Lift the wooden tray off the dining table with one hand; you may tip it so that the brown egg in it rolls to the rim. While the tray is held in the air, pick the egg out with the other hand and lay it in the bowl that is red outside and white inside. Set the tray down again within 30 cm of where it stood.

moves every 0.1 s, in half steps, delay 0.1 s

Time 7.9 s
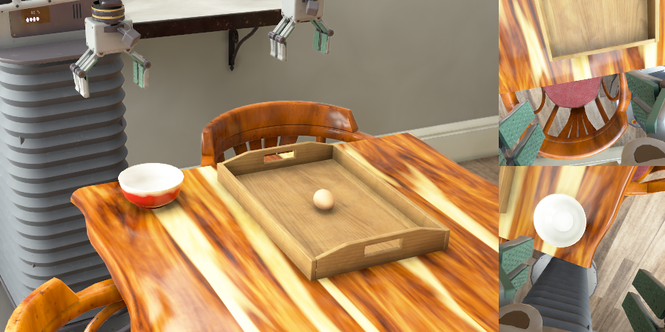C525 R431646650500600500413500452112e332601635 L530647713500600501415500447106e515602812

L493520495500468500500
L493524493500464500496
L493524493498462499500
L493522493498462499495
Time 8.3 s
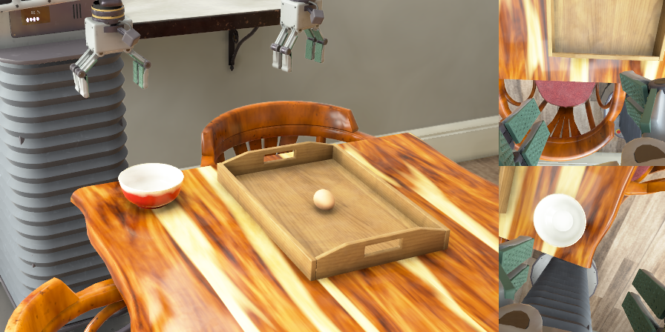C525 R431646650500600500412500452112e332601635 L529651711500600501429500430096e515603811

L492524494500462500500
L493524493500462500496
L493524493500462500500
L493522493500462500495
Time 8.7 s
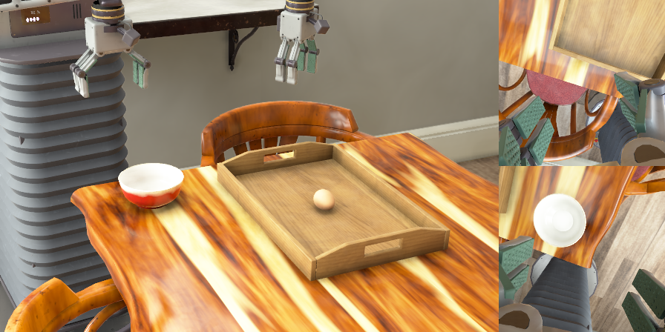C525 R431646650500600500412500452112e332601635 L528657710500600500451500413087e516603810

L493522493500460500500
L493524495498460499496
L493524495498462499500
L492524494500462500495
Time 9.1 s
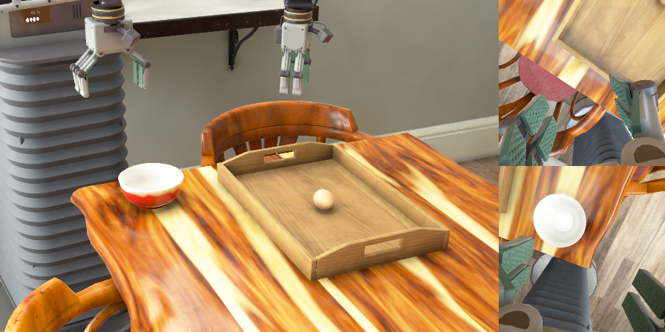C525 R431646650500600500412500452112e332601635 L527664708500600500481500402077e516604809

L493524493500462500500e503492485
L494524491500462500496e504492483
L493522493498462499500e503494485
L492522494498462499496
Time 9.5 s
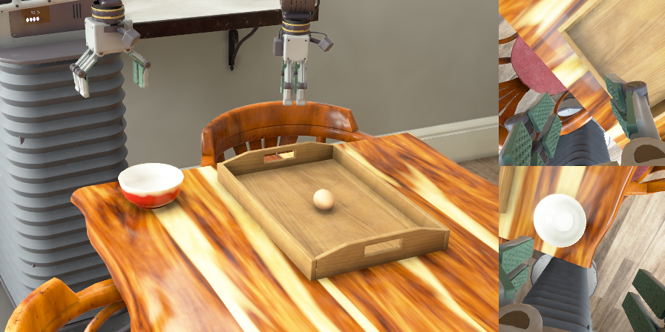C525 R431646650500600500412500452112e332601635 L526669706500600501506501400067e516603807

L490528490500462500500
L485536480500462500500
L477548467500468500500
L472558453498478499500
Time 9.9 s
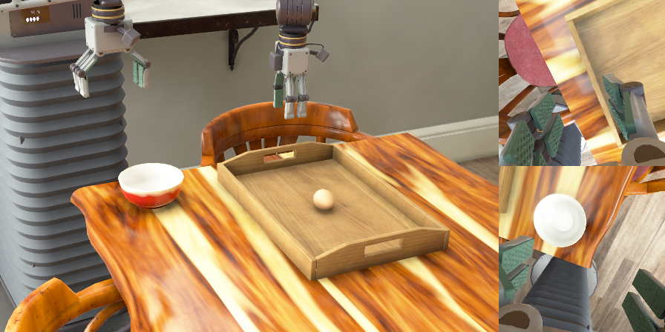C525 R431646650500600500412500452112e332601635 L524676703500600500533500406062e517603804

L470552455498488499500
L478536468500496500497
L487516484
L493504495497500500500
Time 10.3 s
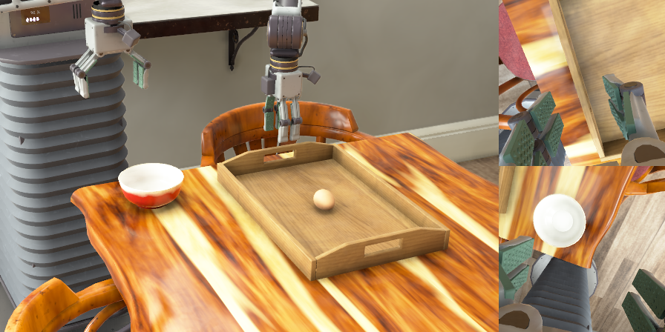C525 R431646650500600500412500452112e332601635 L520686695500600501541501409059e519602793

R498496503
hold
hold
hold
hold
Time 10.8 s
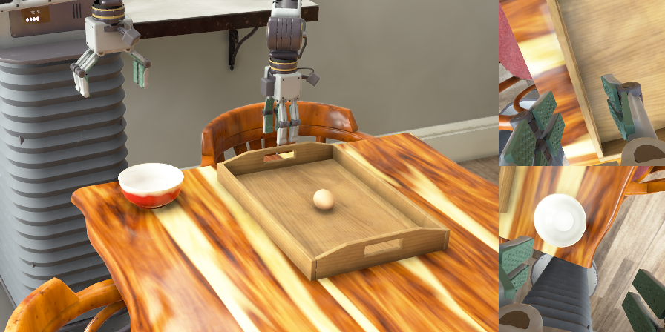C525 R431646650500600500412500452112e332601635 L520687695500600500541500409059e519602793

hold
L496494502
L495492504
hold
hold
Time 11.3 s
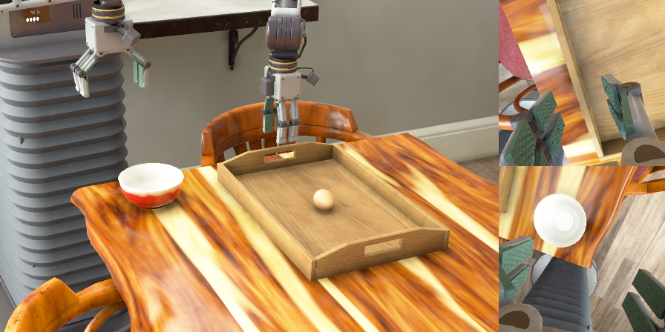C525 R431646650500600500412500452112e332601635 L519686695500600500541500409059e519602793

L497496500
hold
L497500500500500500496
L497512500
L499528502500500500487
L498548503e502502477
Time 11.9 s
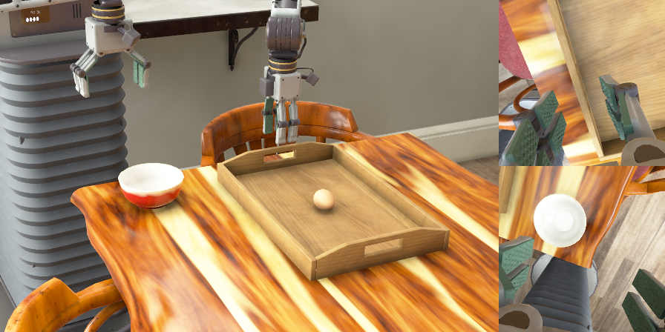C525 R431646650500600500412500452112e332601635 L519687695500600500541500409055e519603793

L498564503501500498486
L499568502
L498560503500500500493
L498540503
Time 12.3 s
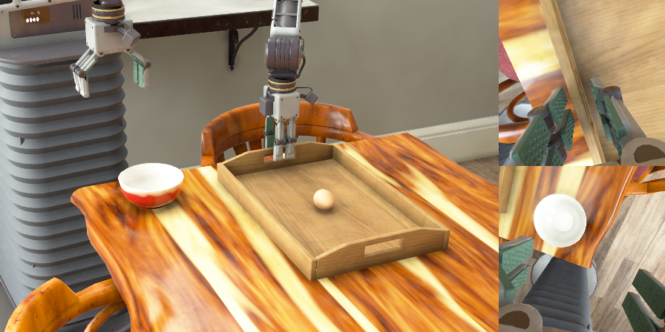C525 R431646650500600500412500452112e332601635 L519700695500600501541501409033e519604789

L499520502
L497506500
hold
hold
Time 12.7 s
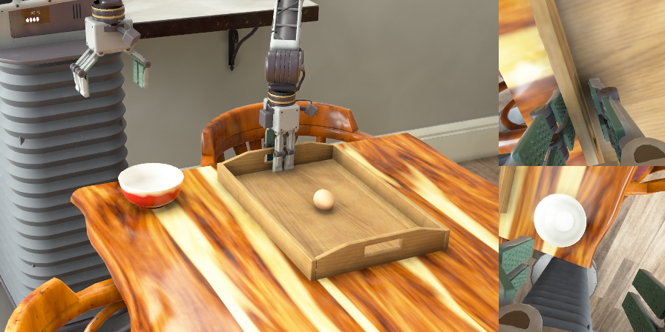C525 R431646650500600500413500452112e332601635 L519706695500600500541500409028e520606787

L497502500500500500472
hold
hold
hold
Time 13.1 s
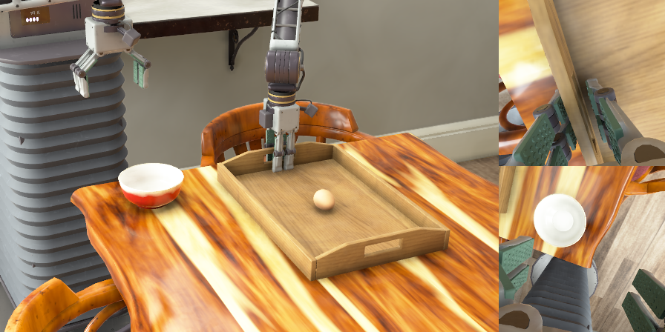C525 R431646650500600500412500452112e332601635 L519706695500600500541500409013e520606787

hold
hold
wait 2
L499492502495500497500
L499480502490500493500
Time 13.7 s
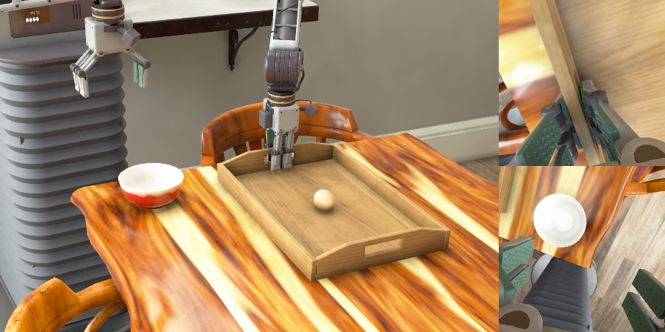C525 R431646650500600500412500452112e332601635 L519706695500600500540500408011e520606787

R505500503500504500500 L496458502487500491500
R517502507500508500492 L493432500486500485500
R539510510500514500500 L486412500481506482500
R560516512498520499483 L476394510478512482500
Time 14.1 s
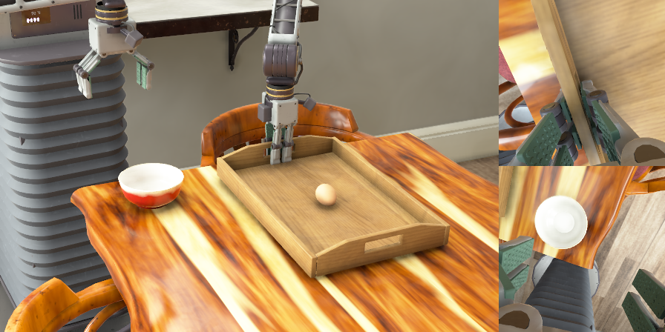C525 R434647650500600500411500454112e334602635 L519701696503600500540499409011e519605791

R579524516498526499500 L457400523483522496500
R592528518498530499491 L440420534487528505500
R598530517501532498500 L428450540489534509500
R599530518501534498491 L426470539487534505500
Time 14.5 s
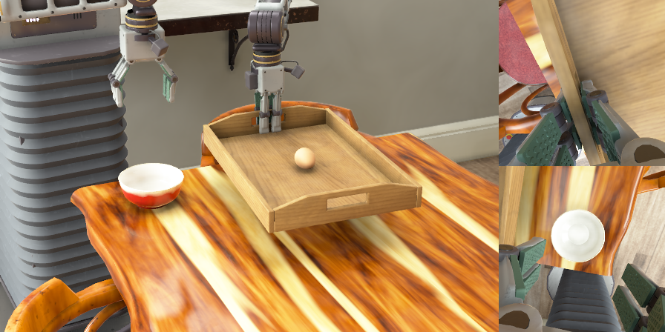C525 R450652653499600500404499471087e350603639 L511684701503600497526496404011e518605802

R598530517500534497500 L428482540487532505500
R595528518497532498493 L432488538488530506500
R586524516497530498500 L442490530487526505500
R573522514500524497500 L454490524486520502500
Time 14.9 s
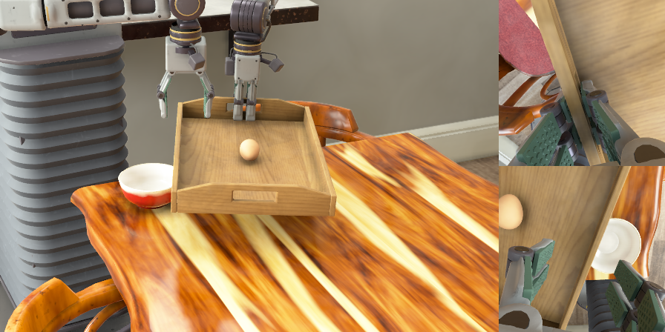C525 R471659656499600500400499494071e370605650 L497681710496600499501499400011e516607809

R549516510500518497500 L468490514486512495500
R528508505500510497500 L480490508487506491500
R510500502500506497500 L489490502485502494500
L493490500480502501500
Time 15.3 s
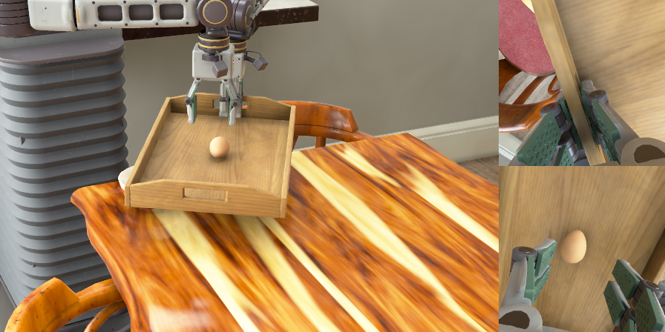C525 R483663659499600501400499508072e382607660 L490681714500600501490501400011e516607810

R498496503498500499500 L496490499476502503500
L497490500476500503500
hold
L497492498483498503500
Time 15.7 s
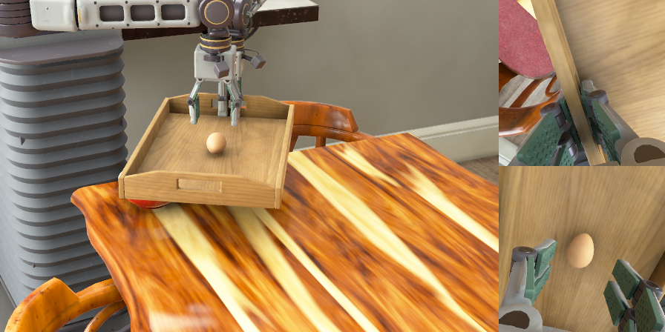C525 R484663659500600500400500509072e382607660 L490681714499600495489495401011e514609814

hold
L497490498483500500500
hold
hold
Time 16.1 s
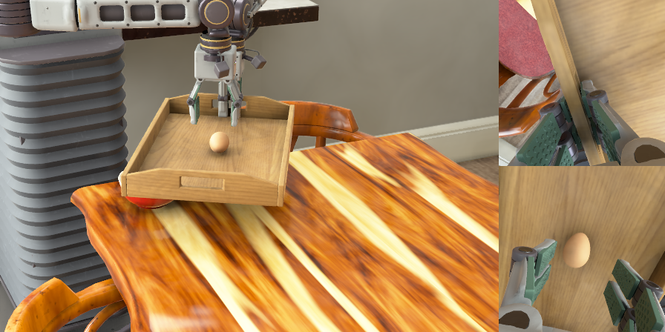C525 R484663658500600500400500509072e382607660 L490681714499600495490495401011e514609814

L497492500483500503500
hold
R494496501
R493494503 L496490499
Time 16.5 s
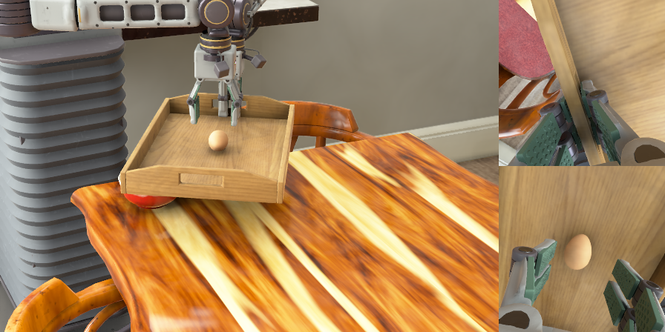C525 R484663659500600500400500509072e382607660 L490681714499600494490494401011e514609815

hold
R494494501
hold
hold
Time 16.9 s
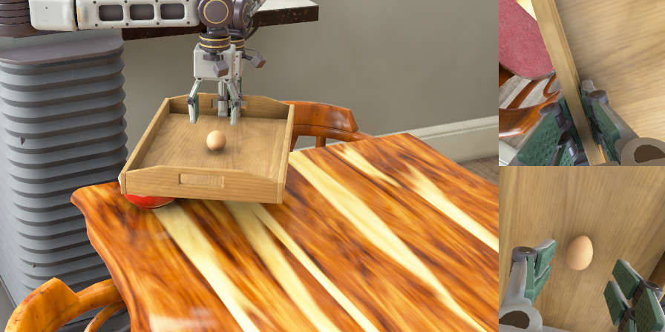C525 R483662659500600500400500509072e381607659 L490681714499600494489494401011e514609815

R496504502500500500497
R499514502500500500492
R500528500
R502540501501500498495
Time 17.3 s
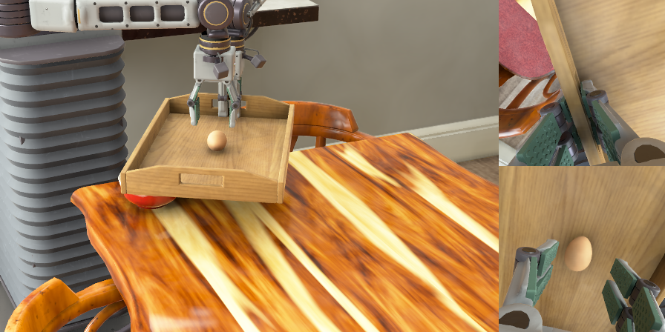C525 R483665659500600500400500509064e382608660 L490681714499600494490494401011e514609815

R502548501
R500546500
R501532498498500499500
R500520500
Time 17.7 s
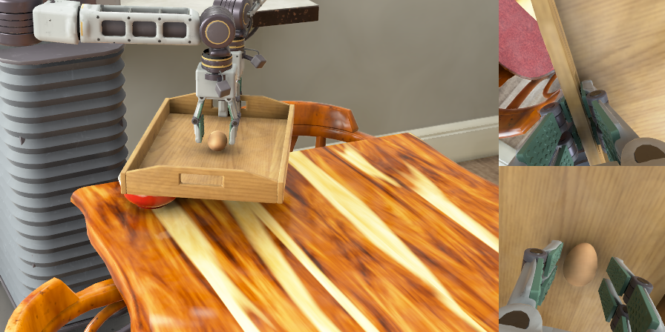C525 R484674658500600501400500509058e383612661 L490681714499600494490494401011e514609815

hold
hold
hold
R494496501500500500481
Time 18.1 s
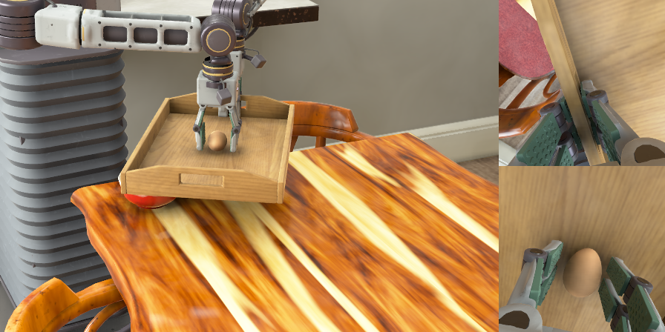C525 R485677658500600500400500508058e383614661 L490681714499600494490494401011e514609815

hold
hold
hold
hold
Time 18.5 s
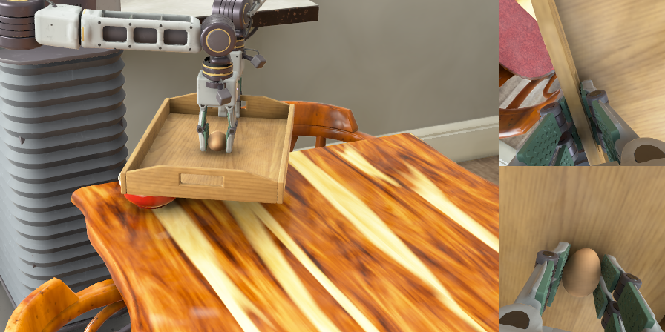C525 R485677658500600500400500508041e383614661 L490681714499600494490494401011e514609815

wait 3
R496484502
R496466502 L497490498
R494438501 L503490495484496501500
R488422499 L511490491486492502500
R463434496 L524492483486486502500
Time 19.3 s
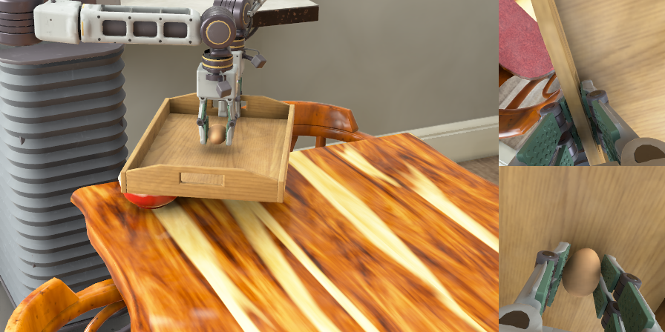C525 R485668658500600500400500508041e382609660 L490681714499600493491493401011e514609814

R435462491 L532492476487484501500
R417480486 L543490469487478501500
R404488484 L552490463487472501500
R397500484 L565494460486468500500
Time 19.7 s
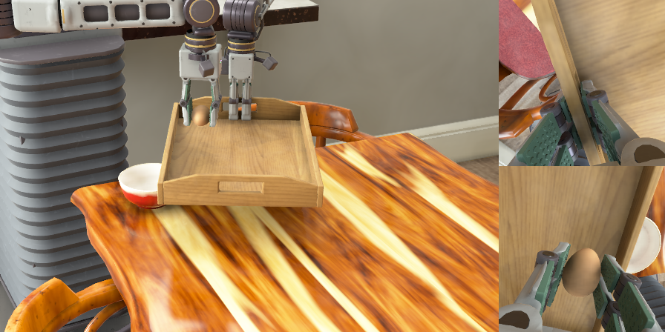C525 R472661656501600500400501508041e367606648 L498681708499600495506495400011e516607808

R397516487 L570504456486466500500
R412536490 L569512458486468500500
R437564493 L561518462487472498500
R462586495 L549520468486478495500
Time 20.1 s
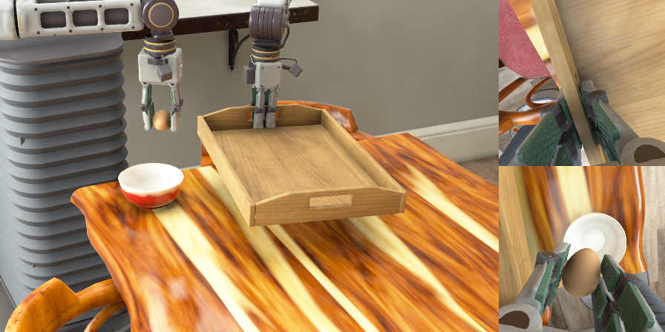C525 R454665653501600500400501508041e353608640 L511684700498600496528497404011e518606802

R480594501e495528497 L532514478487486494500e505478455
R492582501e505540503 L518504488485492494500e501480467
R496556502 L506494495e501492484
R495536504 Le501514498
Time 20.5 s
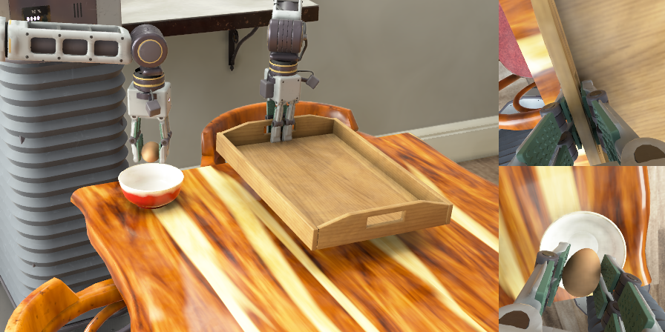C525 R450683652500600500400500508041e350615639 L519688695498600499541500409011e519602794

Le502510494
L499490502484500491500e499510494
R497496500 L499492502485500490500e502510494
Le500510493
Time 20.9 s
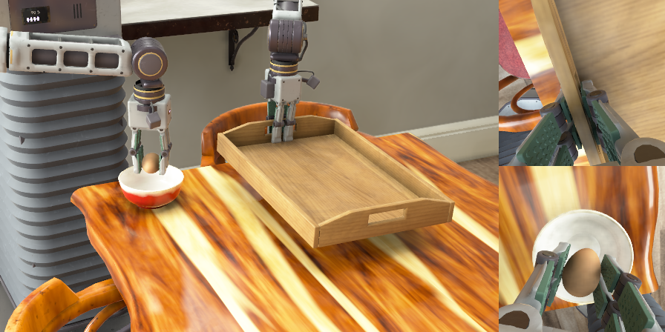C525 R450688653500600500400500508041e350617640 L519689695499600498541498409011e519602794

Le501514496
L499490502486500492500e501512496
Le501512496
R497494500 L499488502485500490500e498512496
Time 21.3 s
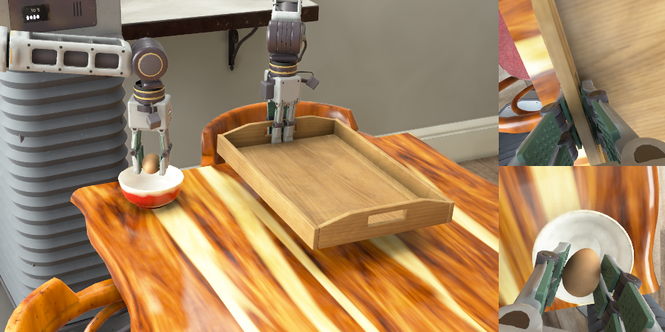C525 R450688652500600500400500508041e350618640 L519689695499600498540498409011e519602794

R497494500 Le501512496
Le501512496
Le500512497
L500490500e500512497
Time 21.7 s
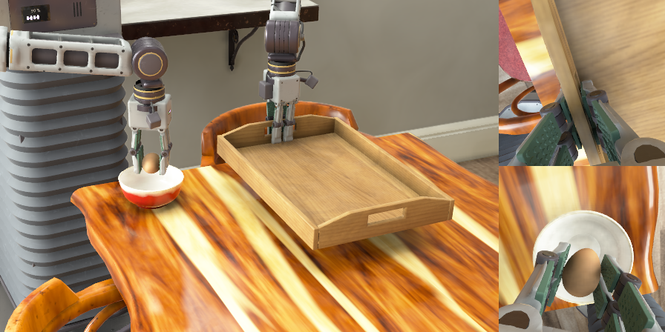C525 R450688652500600500400500508041e350618640 L519689695501600498540498408011e519602794

hold
hold
R496504502
R496518502
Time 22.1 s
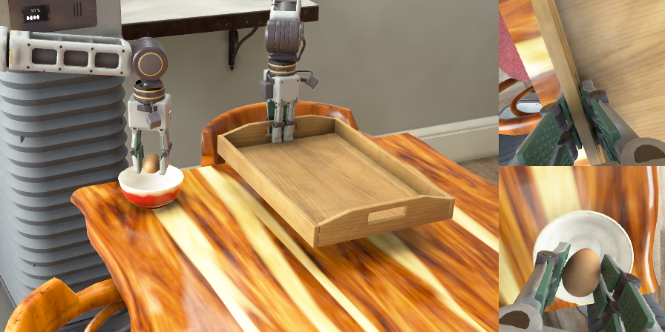C525 R450688652500600500400500508041e350618640 L519689695501600497540497408011e519602795

R496538502
R496552502
R494556501
R496546502
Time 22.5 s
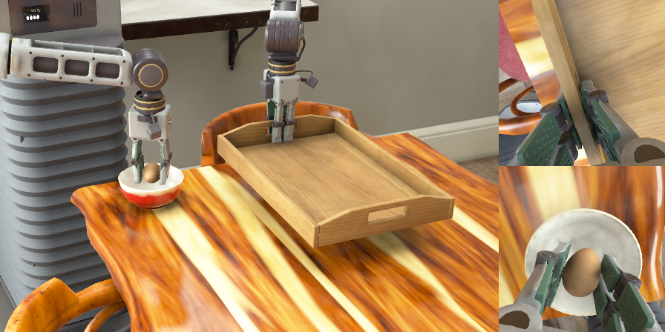C525 R450697652500600500400500508041e351622641 L519689695501600497540497408011e519602794

R496530502
R496516502
R497504500
hold
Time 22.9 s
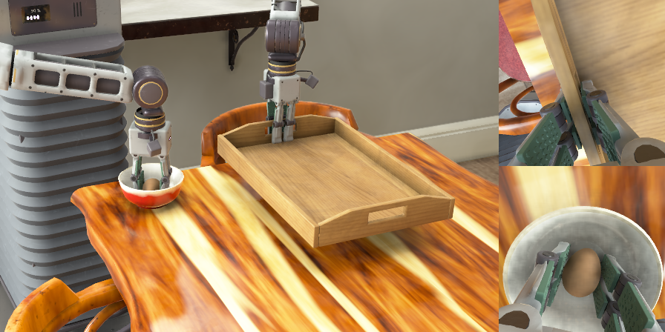C525 R450703652500600500400500508041e351625641 L519689695501600497540497408011e519602794

hold
hold
R496496502500500500509
hold
hold
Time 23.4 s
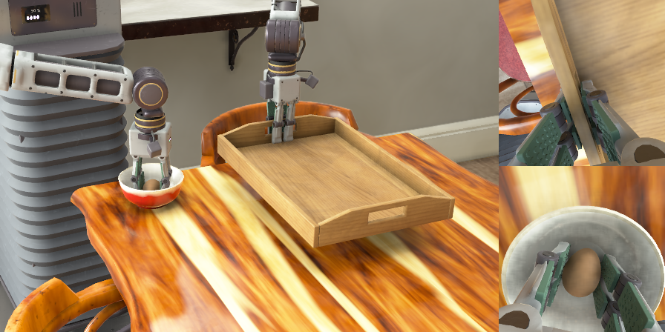C525 R450704653500600500400500508045e351625641 L519689695501600497540497408011e519602794

hold
R497490500
R497480500
R497462500
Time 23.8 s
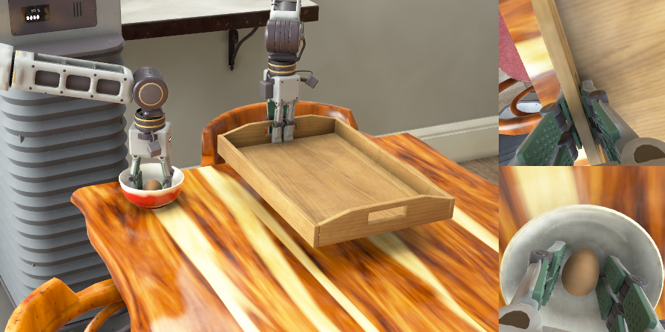C525 R450703653500600500400500508050e351625641 L519689695501600497540497408011e519602794

R497442500
R497420500498500499508
R496404502
R497402500500500500513
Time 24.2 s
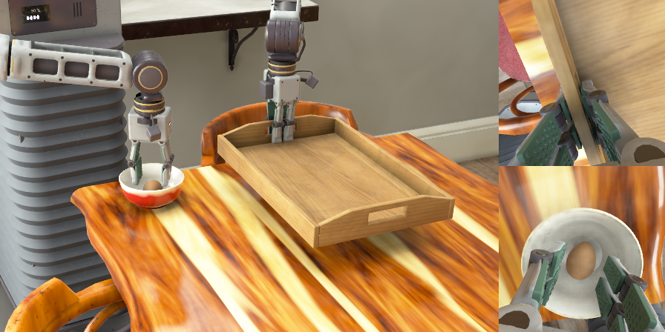C525 R450693653500600500400500508050e350620640 L519689695501600497540497408011e519602794

R497408500
R496428502
R496450502
R496472502
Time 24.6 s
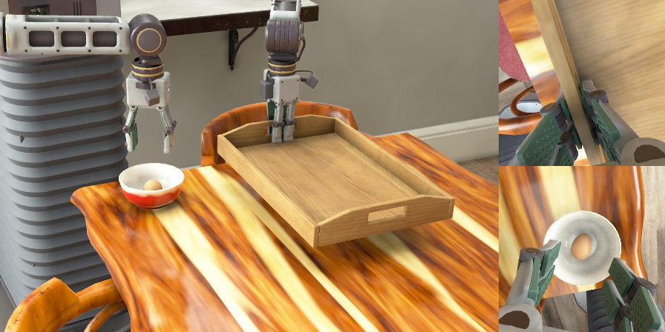C525 R450674653500600500400500508063e349612639 L519689695501600497540497408011e519602794

R497486500
hold
hold
hold
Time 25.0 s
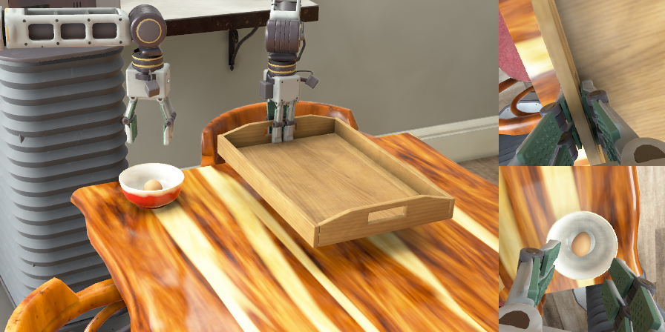C525 R450671652500600500400500508063e349610639 L519689695501600497540497408011e519602794

hold
hold
R496498502
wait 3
L498502499
L497516500487500494500
L497540500
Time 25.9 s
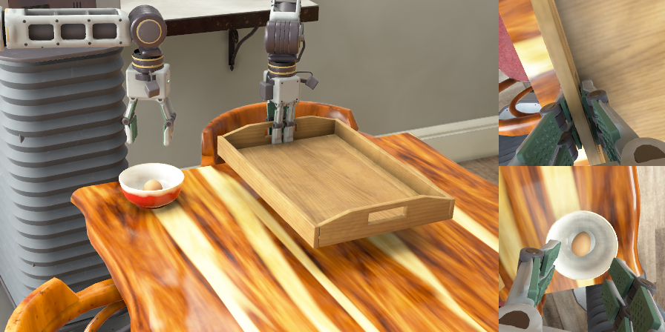C525 R450671653500600500400500508063e349610639 L519690695501600497540497409011e519602794

L499556502489500495500
R497498500 L499556502
L498546499489500495500
L498526499
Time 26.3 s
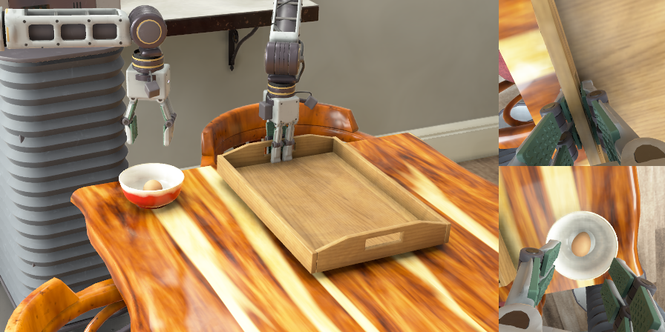C525 R450672652500600500400500508063e349611639 L519704695500600499540499408011e519605789

L499510502
L499498502e501496481
R496496502 Le500494478
hold
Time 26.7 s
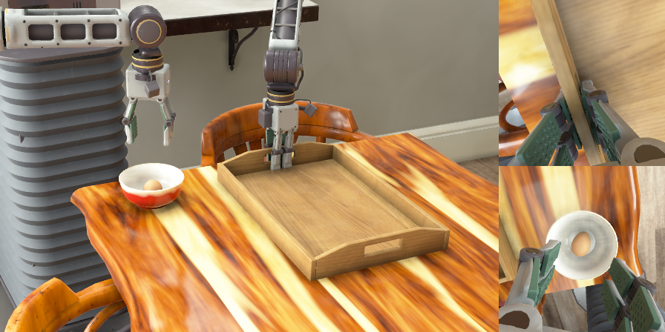C525 R450671653500600500400500508063e349611639 L519706696501600498540498408011e519605789

hold
L497492500487500494500
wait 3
L497490500
hold
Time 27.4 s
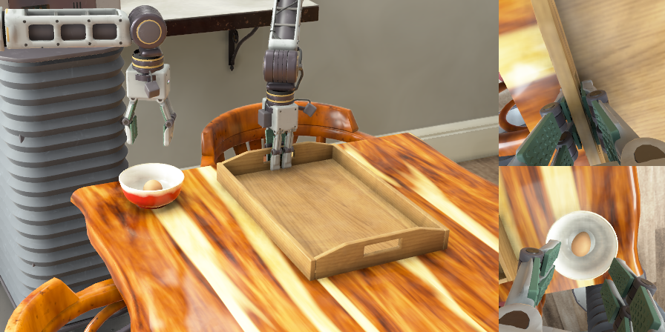C525 R450672653500600500400500508063e349611639 L519706696501600498540498408011e519605789

hold
hold
L498490499487500494523
L498496499500500500500
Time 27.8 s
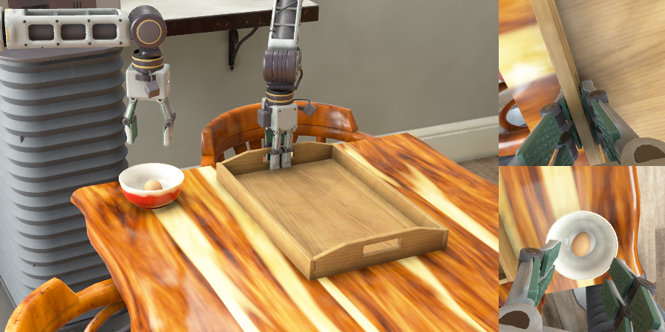C525 R450672653500600500400500508063e349611639 L519706695502600497540497408015e519605789

hold
hold
L499498504497500498503
L500492503498500499500
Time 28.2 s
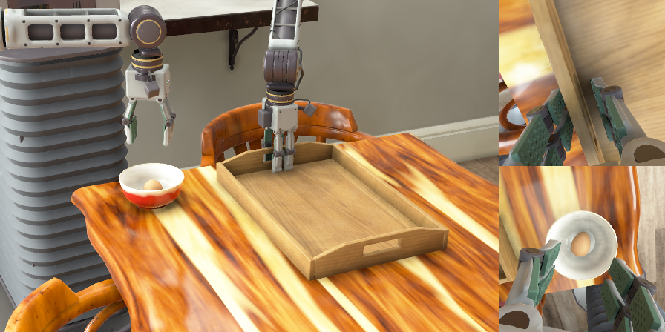C525 R450672653500600500400500508063e349611639 L519706696501600498540498408037e519605789

L500484500502498501509
L500466497
L498444499502500501513
L497422500
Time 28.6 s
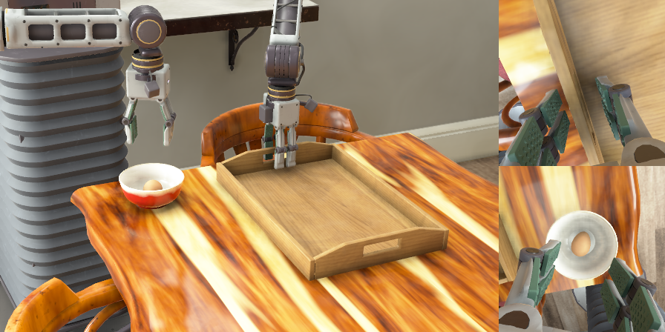C525 R450672653500600500400500508063e349611639 L519702695500600499541499409048e519605789

L496410502502500501513
L497408500e498478510
L497418500503500500503e498478506
L497436500e499484502
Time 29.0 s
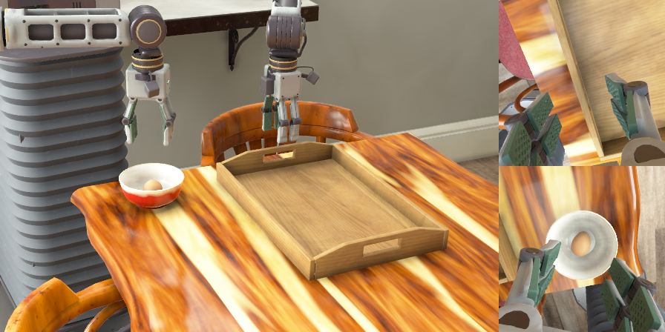C525 R450672653500600500400500508063e349611639 L519682695500600500540500409069e519601794

L497458500
L497476500
hold
hold
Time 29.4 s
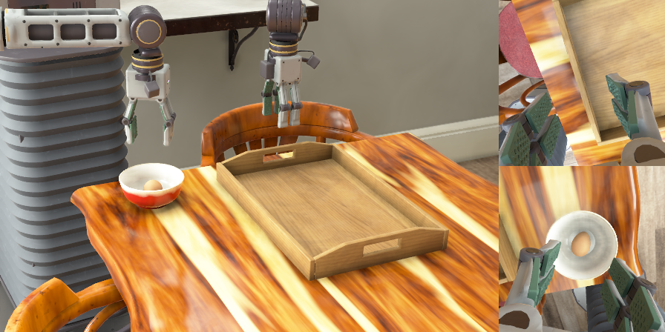C525 R450672653500600500400500508063e349611639 L519677695500600500540500409069e519600795

hold
L499496502
hold
hold
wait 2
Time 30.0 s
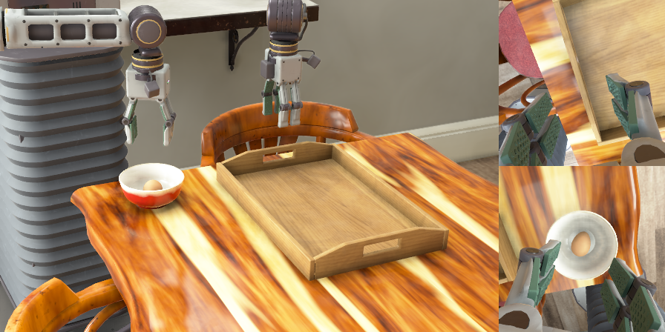C525 R450672653500600500400500508063e349611639 L519677695500600501540501409069e519600795

hold
hold
hold
hold
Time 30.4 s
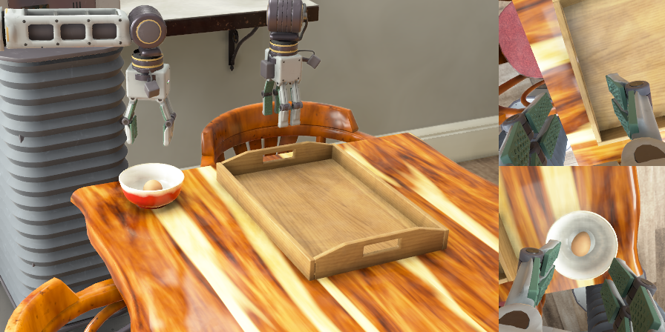C525 R450672653500600500400500508063e349611639 L519677695500600501541501409069e519600795

hold
hold
hold
hold
hold
L497496500
done
